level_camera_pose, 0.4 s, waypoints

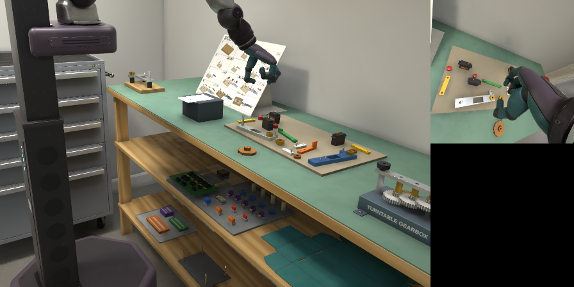R 156 274 1251, -1 100 -1, 99 1 12, 22, tips 16 21 106, 17 73 108, 6 44 74, -10 40 66, -21 39 60. Base. Camera 1301, 1 36 93, 100 -4 0
R539569563499600499599501512022t500500500i500500500m500500500r500500500l500500500 B500500500

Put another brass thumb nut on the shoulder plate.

R555579542500600500600500508022t499499500m500500499
